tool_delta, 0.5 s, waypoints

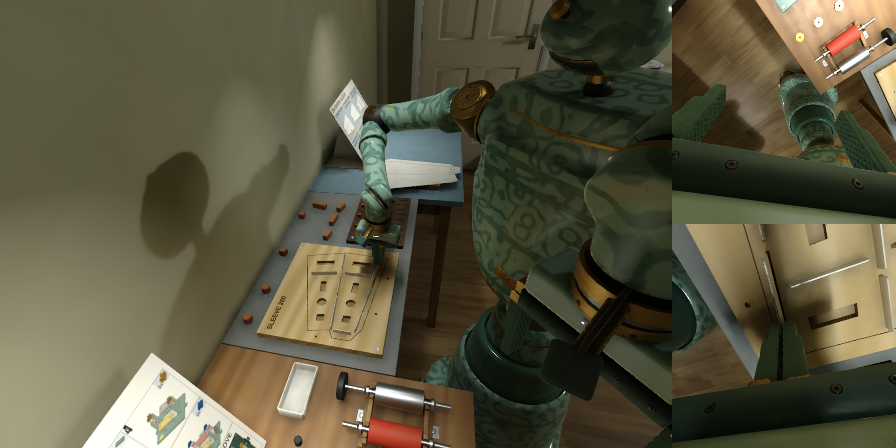R 65 705 750, 0 100 0, -94 0 34, 2. L 177 320 157, 0 100 0, -43 0 90, 110. Base. Camera 762, -5 60 80, 100 8 0

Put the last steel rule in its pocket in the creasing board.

R501500513500500500498 L500500500
